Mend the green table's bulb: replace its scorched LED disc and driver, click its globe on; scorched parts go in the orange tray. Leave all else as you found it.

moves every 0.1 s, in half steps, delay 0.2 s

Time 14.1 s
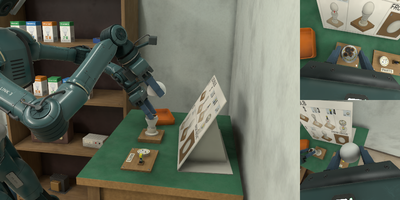C517 R507565479558579520532500405056e440564418 L504615565559580489481500402055e417556620

L500500500500500500460
L500500500500500500460
L500500500500500500490
L500500500500500500490
L500500500500500500490
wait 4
L500490500
L500478502
L503466518500498500500
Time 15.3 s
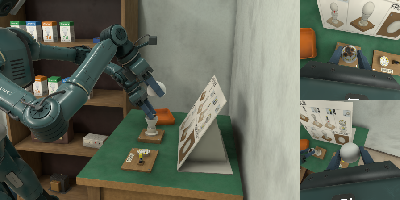C517 R507565479558579520532500405056e440564418 L504615565559580489481500402047e417556620

L506462538500494500500
L508474568500486500500
L512492593500482498500e476486528
L516508605500482498500
L516514605500484498500
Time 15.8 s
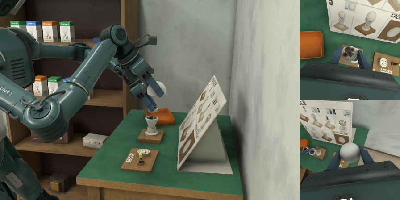C517 R507565479558579520532500405056e440564418 L505607573559580492487500401047e414553623

L514522603500484500500
L514524603500486500500
L514528603500486500500
L513530601500488498500
L513532599500488498500
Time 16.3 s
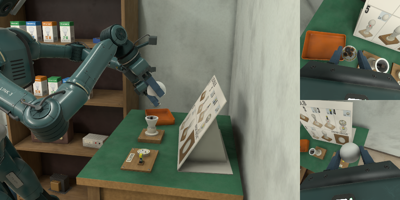C517 R507565479558579520532500405056e440564418 L509611601560580501501500400047e408553629

L512540593500488498500
L511556571500490500500
L507572545500494500500e513526482
L503568522
L501552506
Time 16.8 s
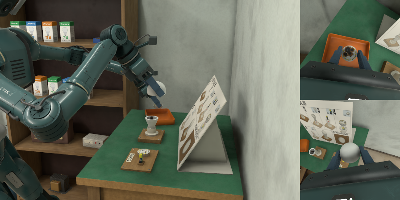C517 R507565479558579520532500405056e440564418 L512622625560579507512500401047e407558629

L500536498
L500524500
L500514500
L502504498500500500511
hold
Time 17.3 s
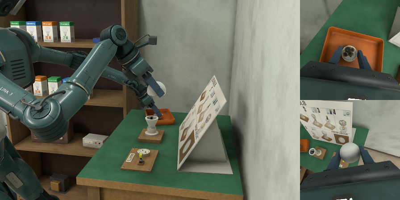C517 R507565479558579520532500405056e440564418 L512635628560579508513500401047e409564625

hold
hold
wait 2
L500488502
L500472502
L500446500
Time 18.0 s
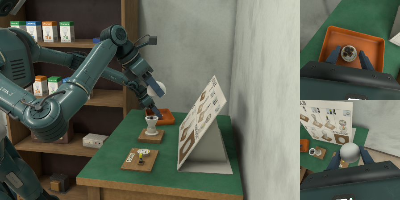C517 R507565479558579520532500405056e440564418 L512636628560579508513500401058e409564625

L497428494
L495422470500506500500
L491430441500514500478
L490446419500518502500
L488462407500520502500
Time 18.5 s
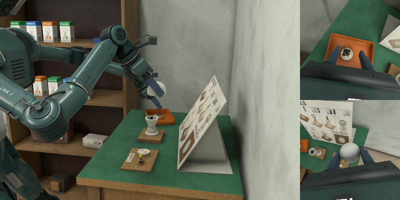C517 R507565479558579520532500405056e440564418 L512621626561579507512500401058e407557629

L486470397500522502500
L484472397500522502500e511484494
L486474397500522502500e517484489
L486478397500520502500e520490485
L484486397500514500500e523498480
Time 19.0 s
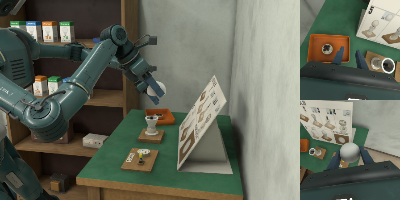C517 R507565479558579519532500405056e440564418 L509610601560580496493500400036e407552630

L485492399500510500500e527502476
L486502405e530502471
L489506417
L491506441
L495504464
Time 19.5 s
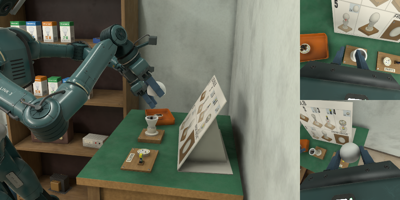C517 R507565479558579519532500405056e440564418 L505607574559580489481501402036e413551625

L497502482
hold
L500500500
hold
hold
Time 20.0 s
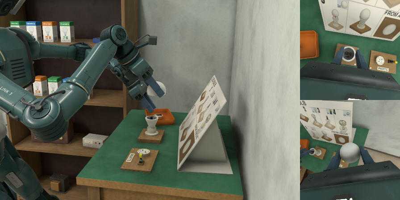C517 R507565479558579520532500405056e440564418 L503608565559580489481500402036e417552621

hold
L500512500500500500487
L500524500
L500530500
L502528500
L502524500
L500520500
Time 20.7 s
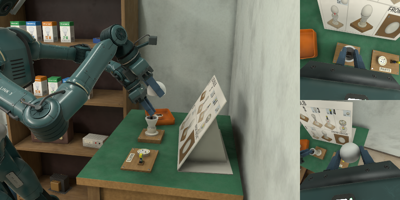C517 R507565479558579519532500405056e440564418 L503613565558580489481500402023e417554620

L498514500
hold
hold
L500500500500500500490
L500500500500500500490
L500500500500500500481
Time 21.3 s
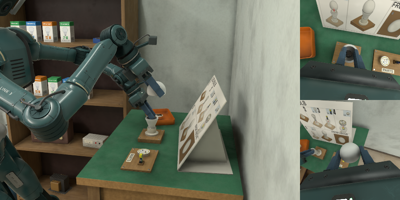C517 R507565479558579520532500405056e440564418 L503616564559580489481500402023e417557620

hold
hold
hold
hold
hold
